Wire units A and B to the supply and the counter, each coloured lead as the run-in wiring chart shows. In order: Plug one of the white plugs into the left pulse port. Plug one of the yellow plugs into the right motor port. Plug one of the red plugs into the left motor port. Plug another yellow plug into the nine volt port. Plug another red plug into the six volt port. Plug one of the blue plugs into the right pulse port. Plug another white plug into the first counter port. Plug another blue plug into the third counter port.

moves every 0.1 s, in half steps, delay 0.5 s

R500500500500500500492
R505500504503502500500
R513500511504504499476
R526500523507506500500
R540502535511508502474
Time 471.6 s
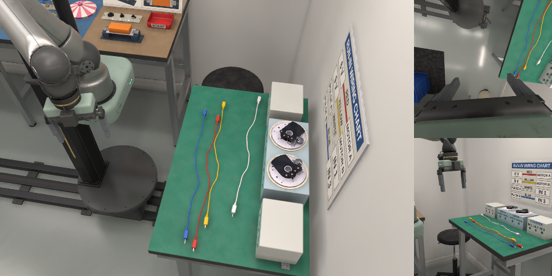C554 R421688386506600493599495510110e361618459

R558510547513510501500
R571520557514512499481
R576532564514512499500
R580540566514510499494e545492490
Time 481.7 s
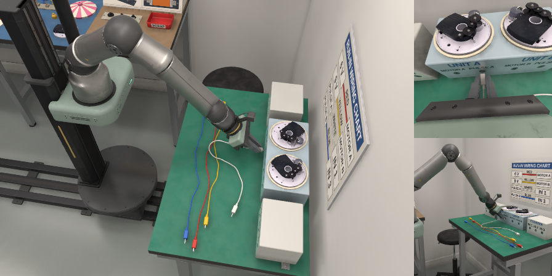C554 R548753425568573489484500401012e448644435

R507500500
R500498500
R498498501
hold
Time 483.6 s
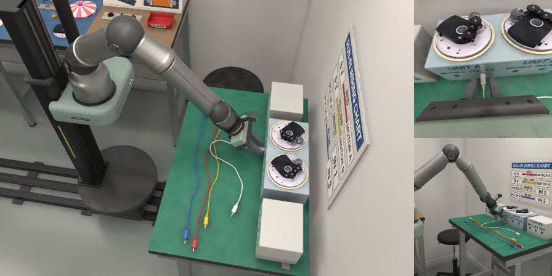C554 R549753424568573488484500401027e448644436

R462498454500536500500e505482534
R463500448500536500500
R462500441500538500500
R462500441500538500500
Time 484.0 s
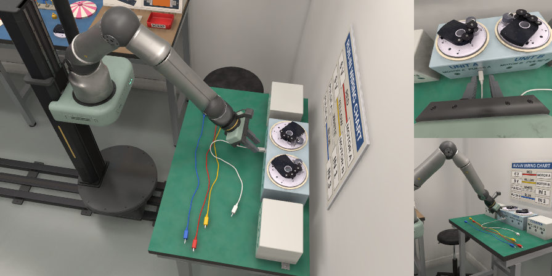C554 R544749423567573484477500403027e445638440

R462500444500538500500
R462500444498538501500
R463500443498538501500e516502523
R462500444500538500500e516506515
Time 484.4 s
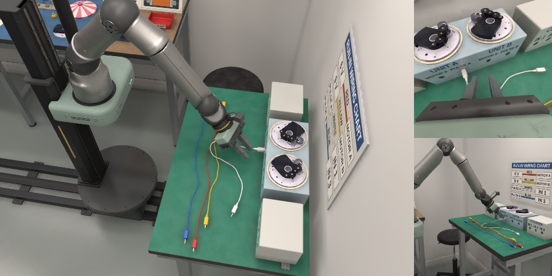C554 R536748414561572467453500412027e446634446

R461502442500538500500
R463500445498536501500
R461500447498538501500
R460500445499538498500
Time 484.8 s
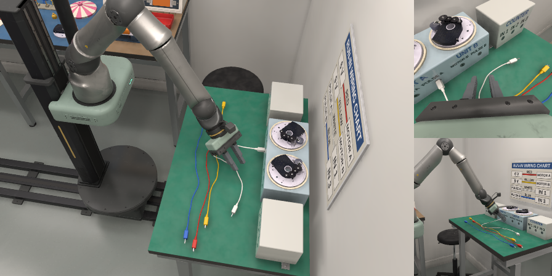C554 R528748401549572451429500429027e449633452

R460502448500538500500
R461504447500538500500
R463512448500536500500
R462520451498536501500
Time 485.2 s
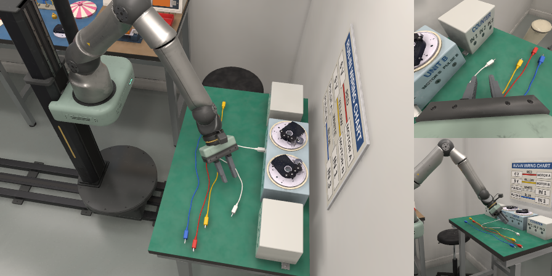C554 R519748389533572439412500452027e452635456

R469524461498536501500
R476526470500534500500
R482520481500526500500
R487512489500516500500
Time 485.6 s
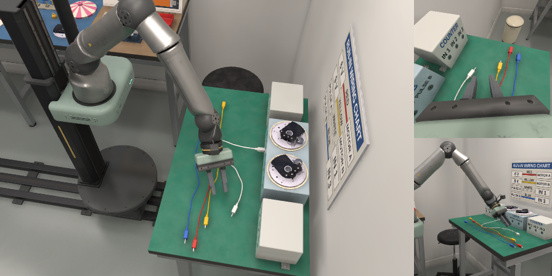C554 R511748377515572432402500479027e455638454

hold
hold
hold
R500510490500500500494
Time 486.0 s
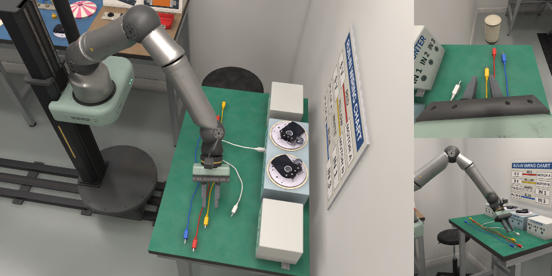C554 R504753368496572431400500506027e458645447

R499522481
R496530478
R495528479
R497522482
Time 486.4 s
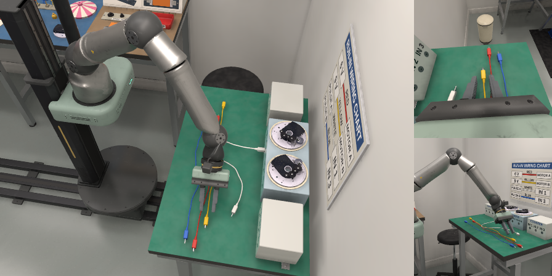C554 R502755366491572431401500514027e459647446

R499514488
hold
hold
R500500500500500500479
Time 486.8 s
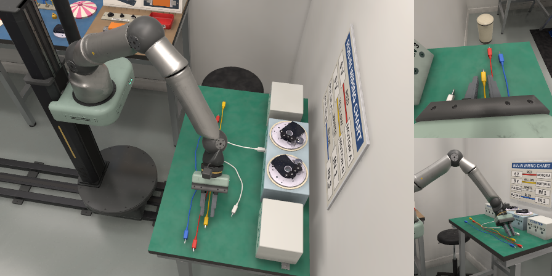C554 R502759363490572431401500514021e460650444

hold
hold
hold
hold
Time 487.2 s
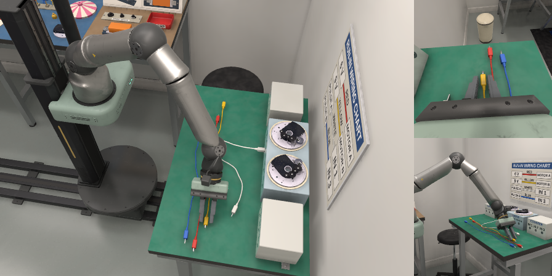C554 R501762360490572431401500514021e461653442

hold
R501484502500498500500
R504468502500494500500
R510458507500484500500
R518460514500474500500
R525466524500468500500
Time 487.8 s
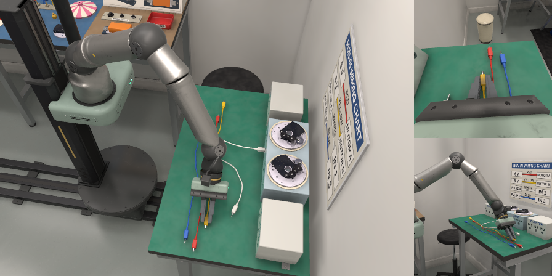C554 R501762360490572431401500514012e461653442

R531478529500466500500
R536488533500464500500
R539496536499464498500
R538500539499464498500
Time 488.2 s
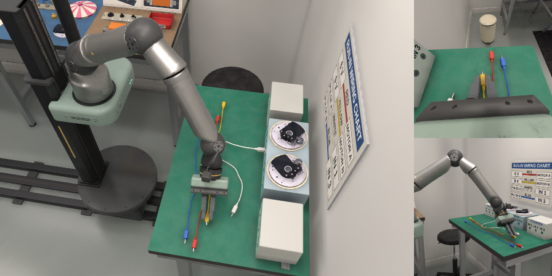C554 R502756361495572431400500508012e459649443

R538502539500464500500
R537500537501464502500
R535500539500464500500
R536500540502466499500
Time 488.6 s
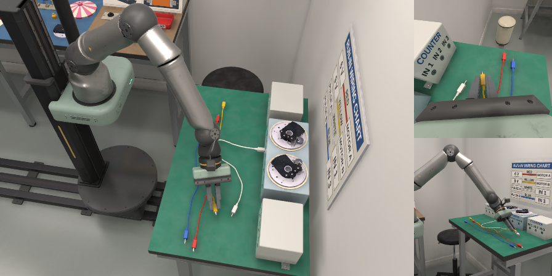C554 R509751367513572431402500482012e456642448

R539500541502464499500
R539500541500464500500
R535500539500464500500
R536498540500464500500
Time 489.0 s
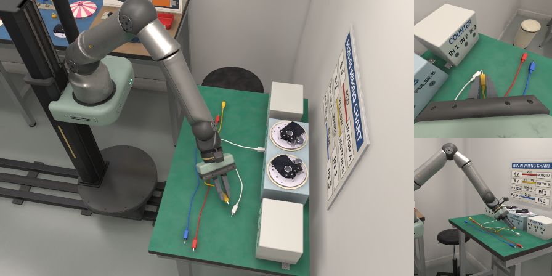C554 R517751376531572437411500455012e455640451

R536500540500464500500
R538500542502464499500
R535502541502464499500
R534504540500464500500
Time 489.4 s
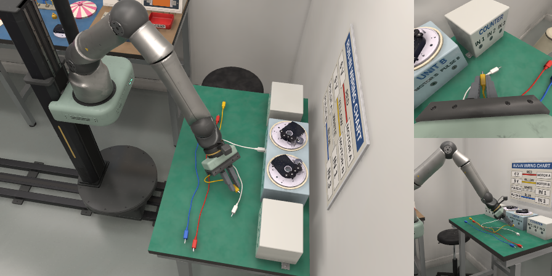C554 R526751385547572448426500433012e450639445

R533506538499464498500
R526510533502466499500
R519508526502468499500
R513506518500476500500
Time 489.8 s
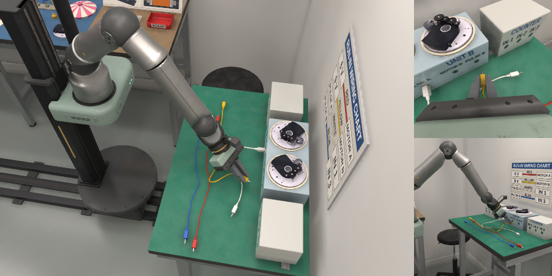C554 R534751394559572463447500415012e445640437

R507504510500484500500
R504502505
hold
hold
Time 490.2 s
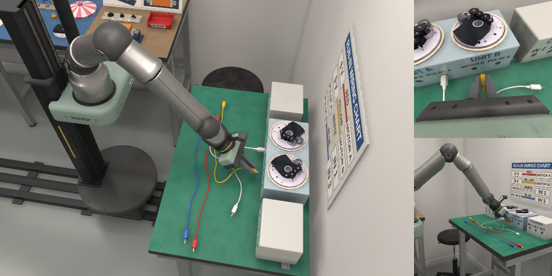C554 R540753402567572480471500404012e441645428

R503502500
R506504501
R506502501
R506500501
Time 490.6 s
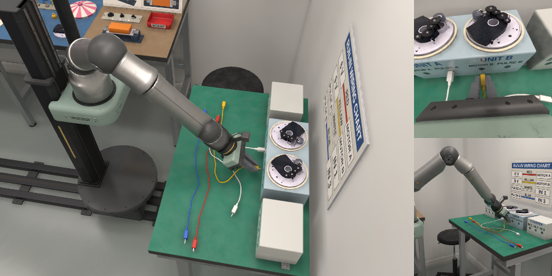C554 R542754405569572489484500401012e438648423

R507500500
R509500499
R509500499
R514502499
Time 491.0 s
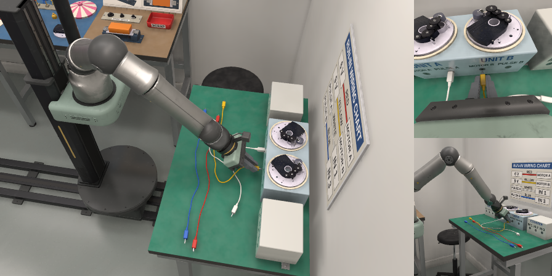C554 R543754405569572489484500401012e439649423

R514500499
R516502498
R519502499
R520502498
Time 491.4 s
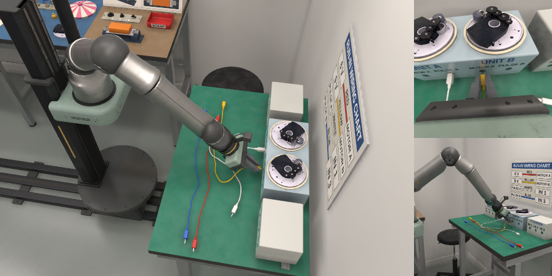C554 R544754405569572489484500401012e440649423

R516502498
hold
hold
R506502501
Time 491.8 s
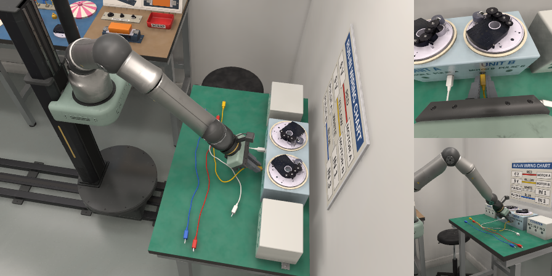C554 R545754405568572489484500401012e441649424

R500502503
R498500501
hold
hold
R500500503500500500515
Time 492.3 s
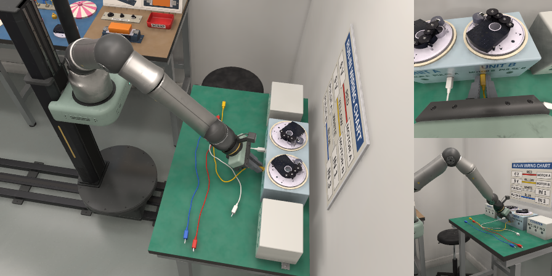C554 R546754405568572489483500401012e442649424

hold
hold
R499500498
hold
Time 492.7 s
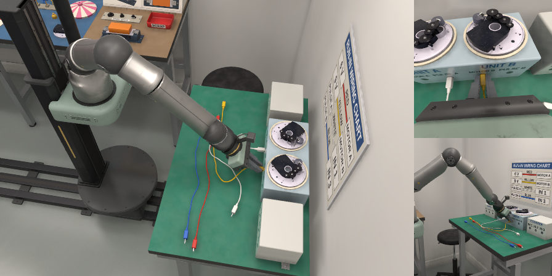C554 R546754405569572488483500401012e441650424

hold
hold
R496490501
R490480500
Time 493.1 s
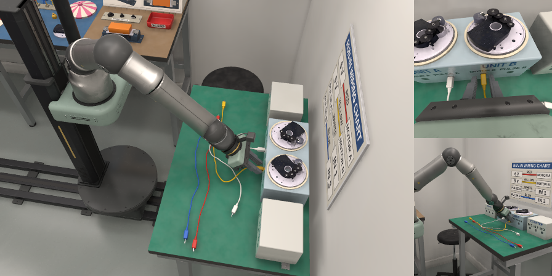C554 R546754405569572488483500401027e441649424

R478474496500508500500
R467476489500516500500
R462482478500526500500
R457492464500534500500
R458496456500538500500
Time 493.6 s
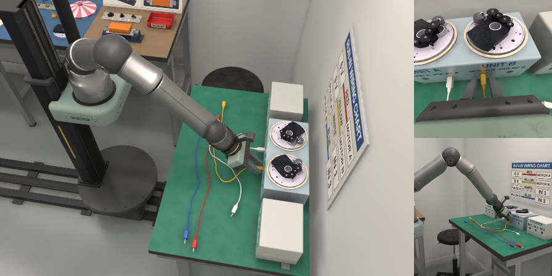C554 R546753405569572488483500401027e441649424

R457500447501538502500
R456502443501538502500
R458500442498538501500e520490535
R457500444498538501500
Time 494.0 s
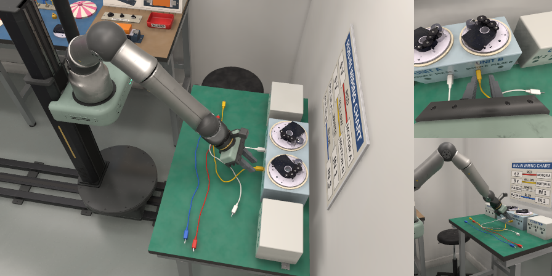C554 R539748402567572480472500404027e438642429

R457500444501538502500
R456500443501540502500
R457500444498538501500
R456502446498538501500
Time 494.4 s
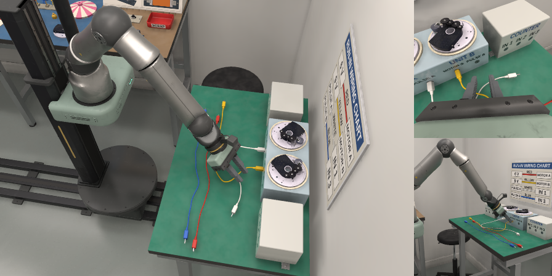C554 R530748391559572463446501416027e441637437

R454502447501538502500
R465502459501530502500
R475502469498522501500
R473506470500520500500
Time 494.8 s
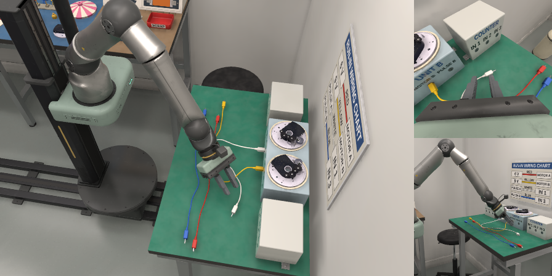C554 R520748379545572448424501435027e447636445

R473504470500522500500
R469498461500528500500
R464498454498534501500
R455510448498538501500
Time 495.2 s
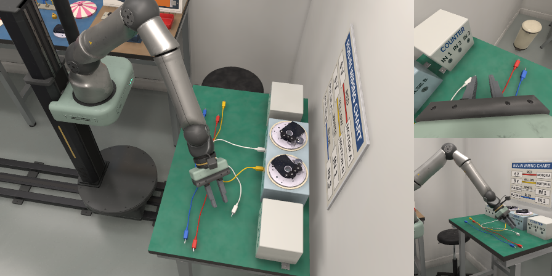C554 R511748368529573438409500458027e458640456

R456518453498538501500
R465524461500538500500
R471524469500534500500
R479518481498526501500
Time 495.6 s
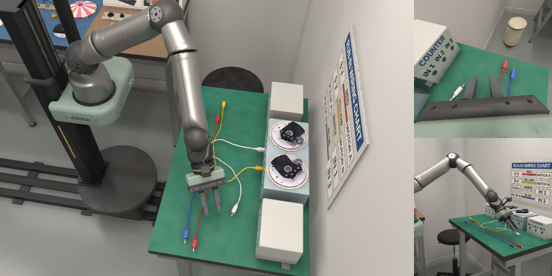C554 R505749360518573434403501474027e474655471

R487510489498516501500
hold
R499502498500502500500
hold
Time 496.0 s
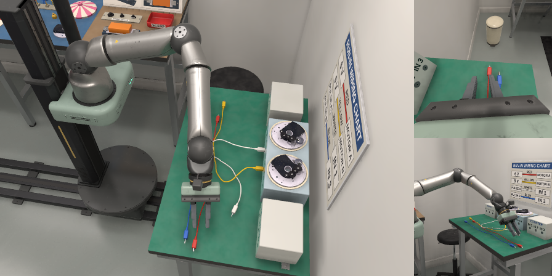C554 R497752350499573432400500502027e485679475

hold
R497512492
R495524484500498500500
R496530478
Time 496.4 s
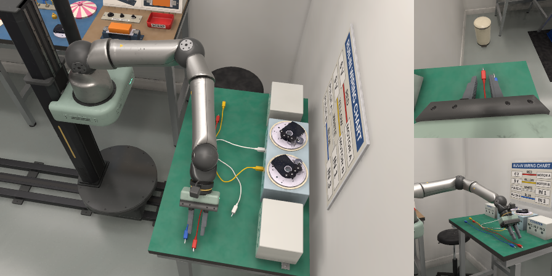C554 R493755348489573432401500516027e487689474

R496528478
R498522484
R499514491
R499506496
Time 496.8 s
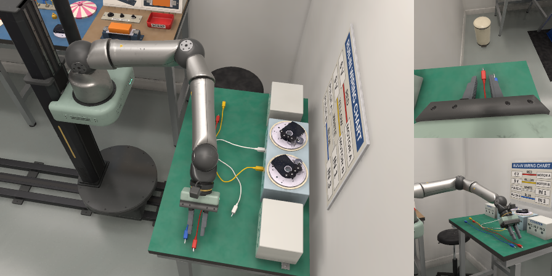C554 R493755347489573432401500516027e487690473

hold
R500500500
R501500502502500499473
hold
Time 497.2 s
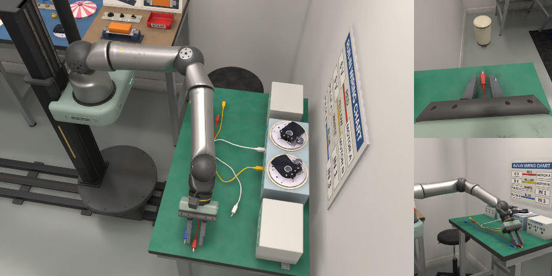C554 R492761342489573432401500516027e487693468

R500500500
hold
hold
hold
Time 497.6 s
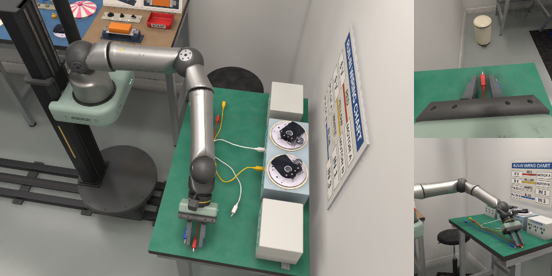C554 R492762342489573432401500515027e486693467

R501482502498498501500e500492507
R502462506498494501500e498470511
R508444521500484500500e492434520
R514440537502474499500e484406526
R523446555500468500500
R533458570500464500500
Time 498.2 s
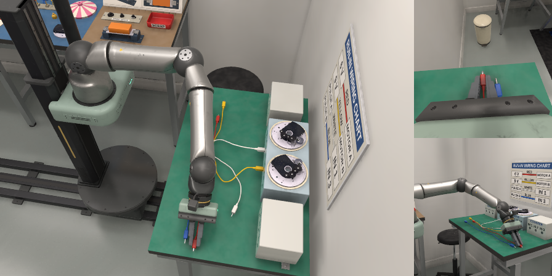C554 R492762342490573433401500515012e486693467

R539474581500464500500
R540488582501466502500
R535498569501472502500e445412488
R525502551503478500500e437422461
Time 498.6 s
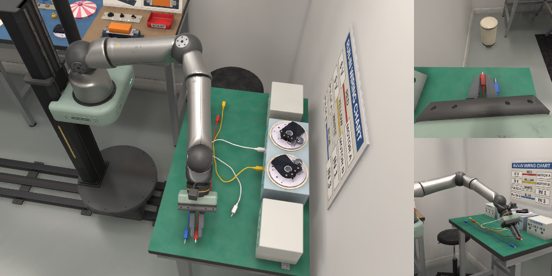C554 R494751346498573432400500503012e485679472

R522502544503482500500e423424435
R526498546500480500500e422434430
R536500567500472500500e427444439
R550496582499466498500e443460462
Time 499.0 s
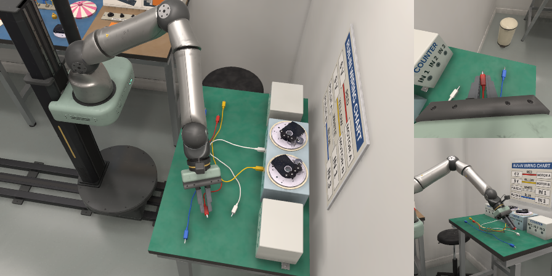C554 R502745363516573433403500477012e474654477

R556500591500464500500
R552500589500462500500
R550500590502462499500
R550500590502464499500
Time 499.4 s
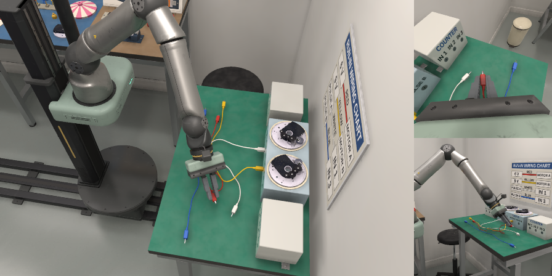C554 R507746374525573437407499462012e459638465

R551502591501464502500
R553500590501464502500
R554502589500464500500
R553506587500464500500
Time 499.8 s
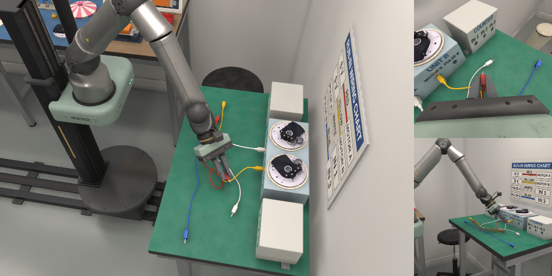C554 R519745393542573445421499439012e450631459

R555516586502464499500
R553526580502464499500
R545532566500464500500
R537532555500466500500
